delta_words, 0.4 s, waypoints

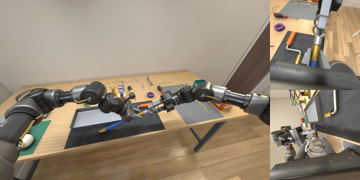R 95 430 375, -90 42 -14, 41 91 11, 48. L 25 463 364, 69 69 22, 21 11 -97, 27. Base. Camera 587, 0 61 79, 100 0 0

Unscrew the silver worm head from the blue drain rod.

R right 0 tipaway 52 ccw 24 tipleft 8 close 27 L up 1 near 1 tipaway 0 close 17 B500500500
